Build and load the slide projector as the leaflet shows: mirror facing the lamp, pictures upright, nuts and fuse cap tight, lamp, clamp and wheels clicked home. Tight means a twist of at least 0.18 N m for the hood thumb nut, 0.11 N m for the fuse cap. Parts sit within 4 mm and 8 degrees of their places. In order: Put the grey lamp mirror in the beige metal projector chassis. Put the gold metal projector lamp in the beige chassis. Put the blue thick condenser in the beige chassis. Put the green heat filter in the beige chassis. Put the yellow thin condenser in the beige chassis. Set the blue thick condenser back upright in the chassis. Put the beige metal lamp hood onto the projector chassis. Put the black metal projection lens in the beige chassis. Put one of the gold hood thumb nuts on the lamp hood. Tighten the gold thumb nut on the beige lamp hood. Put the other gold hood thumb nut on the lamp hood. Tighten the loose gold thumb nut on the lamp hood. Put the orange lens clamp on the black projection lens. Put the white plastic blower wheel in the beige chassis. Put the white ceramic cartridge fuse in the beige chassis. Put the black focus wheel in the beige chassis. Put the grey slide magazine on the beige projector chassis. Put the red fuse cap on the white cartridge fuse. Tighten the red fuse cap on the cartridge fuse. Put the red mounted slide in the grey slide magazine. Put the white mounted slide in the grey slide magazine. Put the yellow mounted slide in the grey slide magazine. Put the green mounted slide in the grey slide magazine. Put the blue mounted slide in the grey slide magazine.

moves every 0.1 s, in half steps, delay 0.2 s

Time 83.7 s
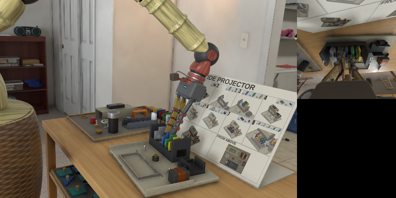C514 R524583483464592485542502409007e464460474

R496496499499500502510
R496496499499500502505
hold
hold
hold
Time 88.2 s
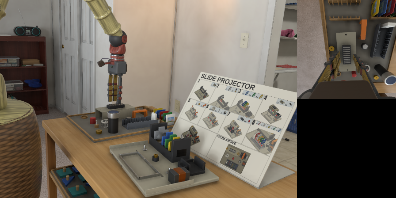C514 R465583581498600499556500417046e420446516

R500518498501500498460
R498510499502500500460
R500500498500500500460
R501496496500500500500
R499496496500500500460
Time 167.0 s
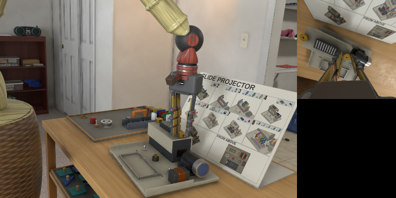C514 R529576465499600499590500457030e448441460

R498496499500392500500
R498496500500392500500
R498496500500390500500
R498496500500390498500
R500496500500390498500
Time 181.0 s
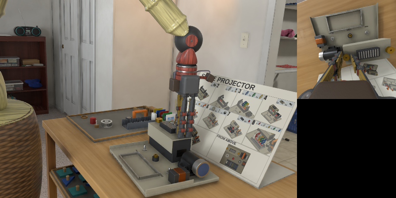C514 R529576465500600500469500595031e448441459

R498496500500394500500
R496496501500390500500
R496496501500390500500
R496496501498392500500
R496496501498392500500
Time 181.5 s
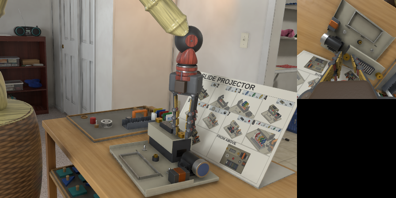C514 R529576465501600500405501532031e448440459

R496496501500390502500
R496496501500390502500
R496498499500390500500
R494498499500390500500
R496496499500392502500
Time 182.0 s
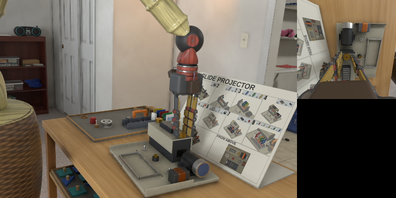C514 R529576465500600500424500435031e448441459

R496496501500392502500
R496498501500390500500
R496496499500390500500
R498496499500390500500
R498496499500390500500
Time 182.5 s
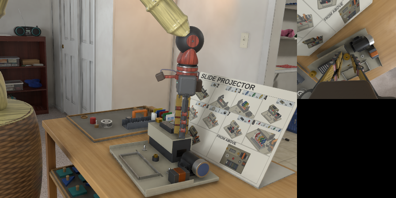C514 R529577465499600500517500402031e448441459

R498496500500392500500
R498496500500392500500
R498496499500390500500
R498496499500390500500
R498496499500392498500
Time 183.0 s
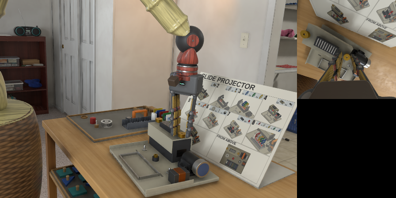C514 R529576465499600499594500465031e448441460

R498496500500390498500
R498496500500390500500
R498496500500392500500
R498496500500392500500
R498496500500390500500
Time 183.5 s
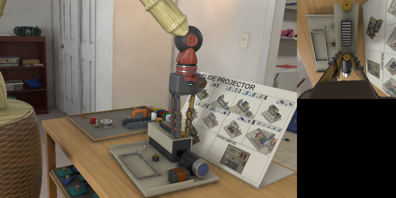C514 R529576465501600499578500562031e448440460

R500496500500396500469
R498496500500432498500
R498496500500474498500
hold
hold
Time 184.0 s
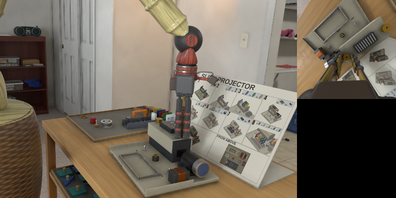C514 R529576465502600499518500598025e447440459

hold
hold
hold
R496496499500506500500
R496496499500542500500
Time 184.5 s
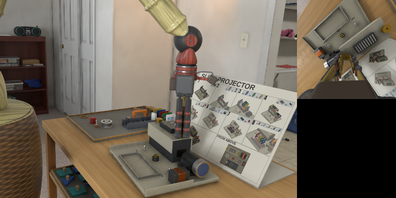C514 R530576465502600499518500598022e447440459

R496496499500584500500
R496496499500604500500
R494496499500608500500
R494496499500610500500
R494496499502610500500
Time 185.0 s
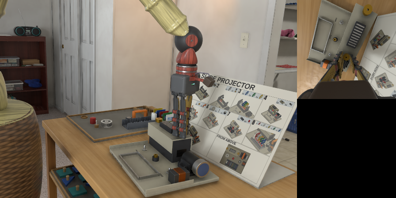C514 R530577465501600499572500570022e448440460

R494496499502610500500
R492496500500610500500
R492496502500610500500
R492496502500610500500
R492496502500610500500
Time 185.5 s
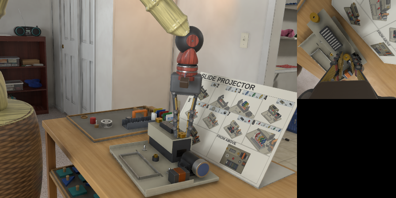C514 R529577465500600499593500463022e448441460

R494496501500608500500
R494496501500608500500
R495496503500610500500
R495496503500610500500
R495496503500610498500
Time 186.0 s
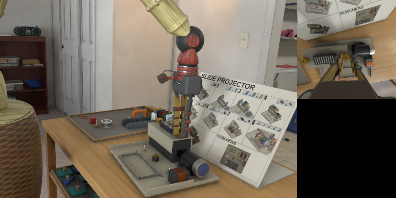C514 R529577465499600499516500401022e448441459

R497496503500610498500
R497496503500610500500
R496496501500610500500
R498496500500610498500
R498496500500610498500
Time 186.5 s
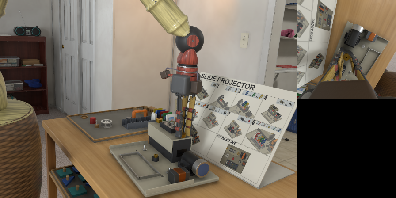C514 R529577465499600500423499436022e448441459

R498496500501608498500
R498496500501608498500
R498496500500610498500
R498496499500610498500
R498496499500610498500
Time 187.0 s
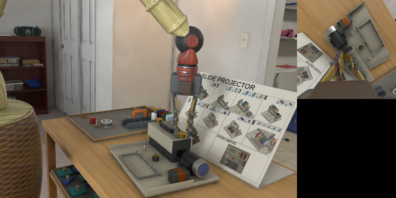C514 R529577465500600500406500533022e448441459

R498496499500610498500
R498496499500604498500
R498496499500568498500
hold
hold
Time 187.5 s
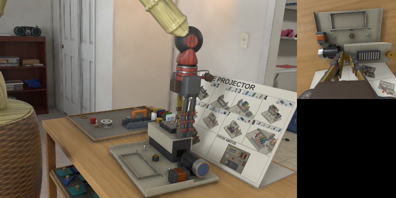C514 R529577465501600500466500594022e448441459

hold
R498496499498500500510
R498496499500500500508
hold
hold
hold
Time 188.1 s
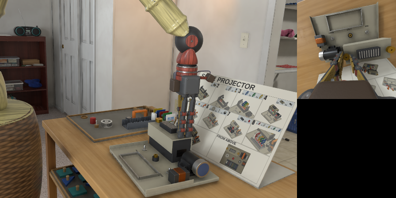C514 R529577465501600500471500596022e448441459

hold
R496496501498498499500
R496496501498466500500
R496496501500422500500
R498496500500398500500
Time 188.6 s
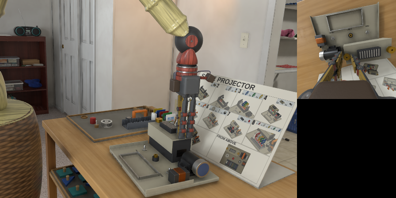C514 R529577465501600499467501594030e448441459

R496496501500392500500
R497496503500392500500
R496496501500392502500
R496496501499390502500
R496496501500390500500
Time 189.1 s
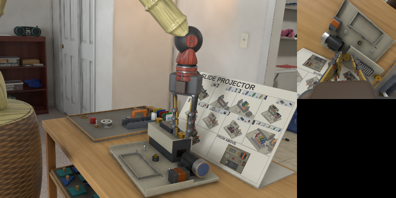C514 R529577465501600500404501527030e448441459

R496498501500392500500
R496496499500392500500
R496496499500390502500
R496496499500390502500
R496498499500392500500
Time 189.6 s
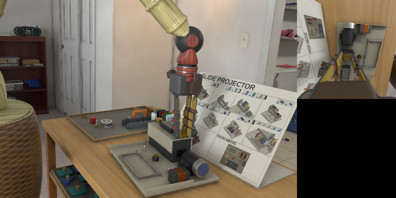C514 R529577465500600500421500439030e448441459

R496496501500392500500
R496496501500390500500
R496496499500390500500
R496498499500392500500
R498496499500392500500
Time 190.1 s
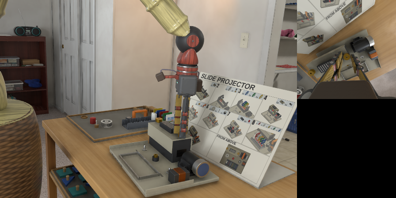C514 R529577465499600500523500403030e448441460

R498496499500390500500
R498496500500392500469
R498496500500424500500
R498496500500468500500
hold
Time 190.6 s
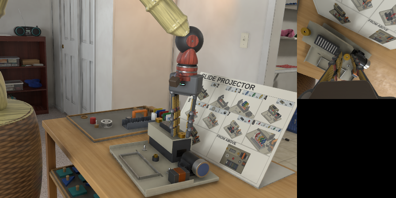C514 R529577465499600499594500466030e448441460

hold
hold
hold
hold
R492496500500502500500
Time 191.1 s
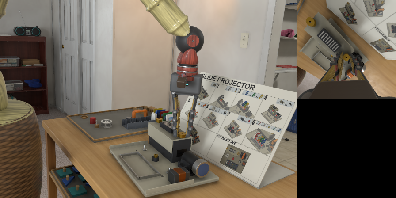C514 R529577465500600499596500473023e448441460

R492496500500532500500
R492498502500574500500
R492498502500600500500
R492496502500606500500
R492496502500606500500
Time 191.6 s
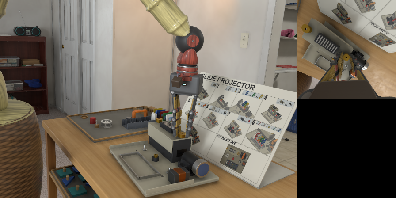C514 R529577465500600499581500441022e448441460

R492498502500608500500
R493498504500608500500
R495496503500608500500
R495496503500606500500
R495496503500606500500
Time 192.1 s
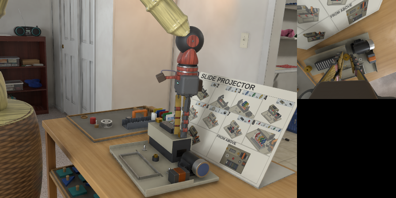C514 R529577465499600499495499400022e448441460

R497496503500590500500
R497496503502564500500
R497496503502550500500
R497496503500546500500
R497496503500546500500
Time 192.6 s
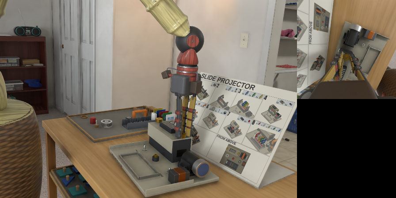C514 R529577465499600500426499432022e448441459

R497496503502546500500
R497496503502538500500
R498496500500526498500
R498496500500518500500
R498496500500516500500
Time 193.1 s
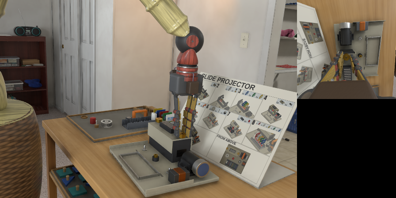C514 R529577465500600500407500463023e448441459

R498496500500516500500
R498496500500516498500
R498496500500516498500
R498496500500516500500
R498496499500516500500
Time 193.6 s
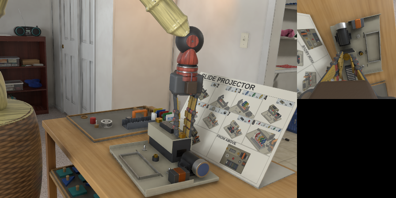C514 R529577465500600500403500477022e448441459

R498496499500516500500
R498496500500498500500
hold
hold
hold
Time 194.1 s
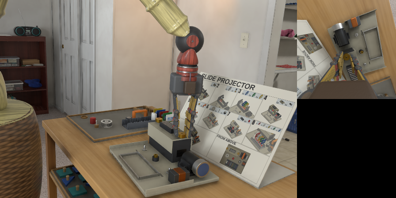C514 R529577465500600500401500484022e448441459

hold
R498496500500518500500
R498496500500536498500
R498496500500544498500
R498496499500540500500
R498496499500526500500
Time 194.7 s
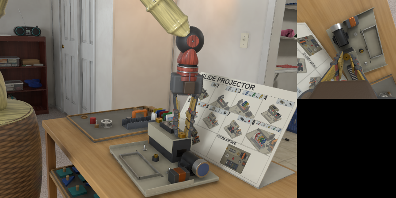C514 R529577465500600500400500500022e448441459

hold
hold
R496496501500504500510
R496496501500502500508
hold
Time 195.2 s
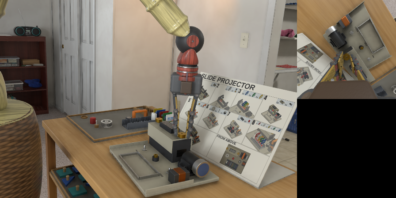C514 R529577465500600500401500514023e448441459

R496496499500502498500
hold
hold
R498496500
hold
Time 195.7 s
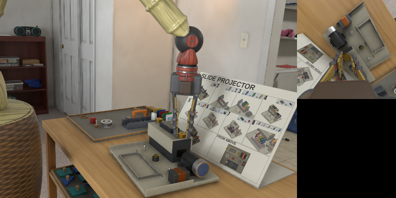C514 R529577465500600500401500515031e448441459

R498492500
R497472503
R495452512500496500500
R481456552500480500500
R467476594500462500500
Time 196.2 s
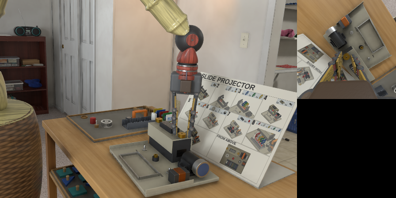C514 R529573466500600500401500515031e446438460

R460494616500450502500
R461500620500442502500
R460504618500436502500
R460504616502432501500
R460504616502428501500
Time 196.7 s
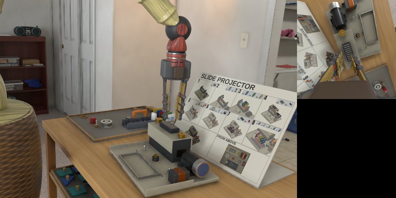C514 R521570493500600499404500473031e440436473

R460504618502426501500
R460504618502424501500
R460504618502422500500
R460504618502422500500
R460504616502424501500
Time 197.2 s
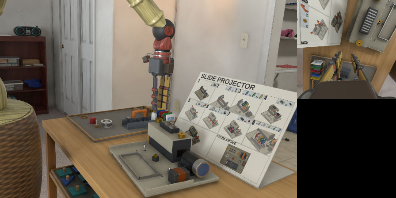C514 R511571525499600499443499418031e437438488

R462504616502426501500
R464504616502428501500
R464512616502432501500
R463522612502436500500
R466540601502444500500
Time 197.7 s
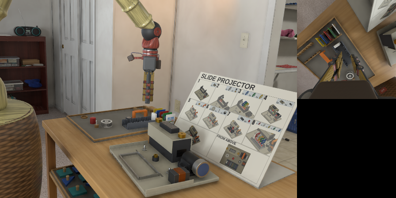C514 R500573557499600498510498401031e435445505

R474554582502452501500
R485560549502466501500
R494552520504480499500
R498530500504492499500
hold
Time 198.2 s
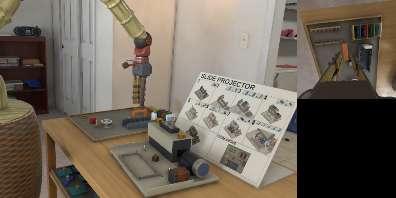C514 R494587579499600498551499414031e435457518

R499496496502500500500
hold
R501500498
R506512499
R508522498502500501469
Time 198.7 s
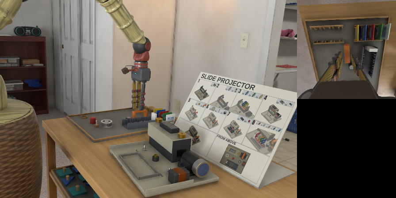C514 R493589579499600499553499415031e436457518

R505516497
hold
hold
hold
hold
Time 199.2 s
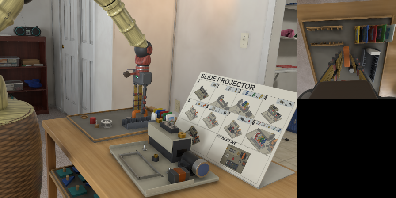C514 R495593580499600500553501415026e437460519

hold
hold
R501492496
R502464489
R507434476500502500500
